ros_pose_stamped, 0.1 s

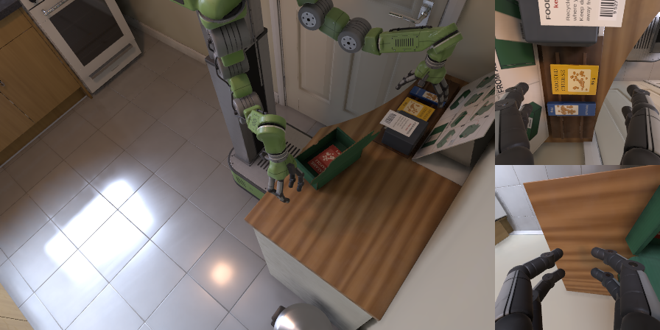R 442 -390 933, 33 -17 -93, 7 98 -16, 42, tips 18 -29 146, 18 29 147, -18 29 147, -18 -29 147. L 586 233 911, -1 0 -100, -100 0 1, 126, tips 19 81 143, 18 -80 143, -18 -80 143, -18 81 142. Base. Camera 773 -762 1962, -42 31 -85, 75 64 -14
right_pose: {position: {x: 0.4416, y: -0.3898, z: 0.9333}, orientation: {x: 0.020, y: 0.982, z: -0.085, w: 0.168}}
right_gripper: {position: 0.0417}
right_thumb: {thumb_x: 0.0184, thumb_y: -0.0289, thumb_z: 0.1461}
right_index: {index_x: 0.0184, index_y: 0.0289, index_z: 0.1470}
right_middle: {middle_x: -0.0184, middle_y: 0.0293, middle_z: 0.1469}
right_ring: {ring_x: -0.0184, ring_y: -0.0287, ring_z: 0.1467}
left_pose: {position: {x: 0.5856, y: 0.2326, z: 0.9110}, orientation: {x: 0.707, y: -0.708, z: -0.003, w: 0.005}}
left_gripper: {position: 0.1261}
left_thumb: {thumb_x: 0.0189, thumb_y: 0.0814, thumb_z: 0.1431}
left_index: {index_x: 0.0184, index_y: -0.0805, index_z: 0.1427}
left_middle: {middle_x: -0.0184, middle_y: -0.0804, middle_z: 0.1426}
left_ring: {ring_x: -0.0184, ring_y: 0.0808, ring_z: 0.1424}
base: {forward: 0.0000, left: 0.0000, turn_left: 0.000}

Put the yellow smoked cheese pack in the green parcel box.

right_pose: {position: {x: 0.4404, y: -0.3902, z: 0.9337}, orientation: {x: 0.020, y: 0.982, z: -0.085, w: 0.169}}
right_thumb: {thumb_x: 0.0184, thumb_y: -0.0293, thumb_z: 0.1462}
right_index: {index_x: 0.0184, index_y: 0.0287, index_z: 0.1472}
right_middle: {middle_x: -0.0184, middle_y: 0.0292, middle_z: 0.1461}
right_ring: {ring_x: -0.0184, ring_y: -0.0288, ring_z: 0.1470}
left_pose: {position: {x: 0.5846, y: 0.2319, z: 0.9113}, orientation: {x: 0.707, y: -0.707, z: 0.000, w: 0.002}}
left_middle: {middle_x: -0.0184, middle_y: -0.0799, middle_z: 0.1426}
left_ring: {ring_x: -0.0184, ring_y: 0.0809, ring_z: 0.1420}
base: {forward: 0.0000, left: -0.0002, turn_left: 0.000}
